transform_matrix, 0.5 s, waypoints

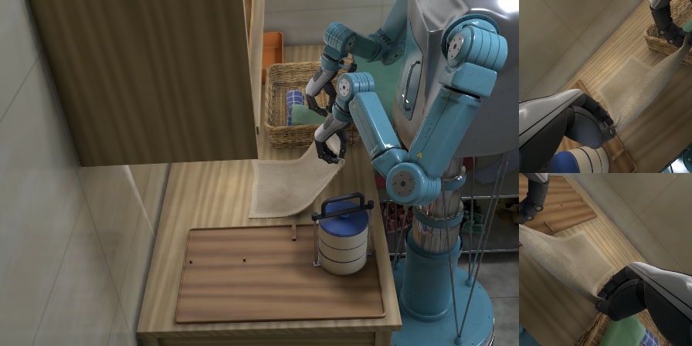R 317 -119 196, -32 -3 -95, 94 9 -32, 2, tips 16 41 123, 21 57 125, 4 58 124. L 303 95 194, -31 1 -95, -95 4 31, 2, tips 17 -41 122, 21 -58 125, 4 -57 124. Base. Camera 410 1417 1221, 6 -78 -63, -100 -2 -7
right matrix: -0.091 0.944 -0.316 0.317 0.996 0.085 -0.033 -0.119 -0.004 -0.317 -0.948 0.196; gripper: 0.002; thumb: 0.016 0.041 0.123; index: 0.021 0.057 0.125; middle: 0.004 0.058 0.124
left matrix: -0.046 -0.949 -0.312 0.303 -0.999 0.043 0.015 0.095 0.000 0.313 -0.950 0.194; gripper: 0.002; thumb: 0.017 -0.041 0.122; index: 0.021 -0.058 0.125; middle: 0.004 -0.057 0.124
base: 0.000 0.000 0.000

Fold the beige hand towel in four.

right matrix: -0.072 0.950 -0.303 0.263 0.997 0.068 -0.024 -0.109 -0.002 -0.304 -0.953 0.193; gripper: 0.000; thumb: 0.017 0.054 0.118; index: 0.020 0.047 0.121; middle: 0.004 0.054 0.122
left matrix: -0.071 -0.950 -0.305 0.263 -0.997 0.069 0.017 0.105 0.005 0.305 -0.952 0.192; gripper: 0.000; thumb: 0.017 -0.052 0.118; index: 0.021 -0.047 0.121; middle: 0.004 -0.054 0.123
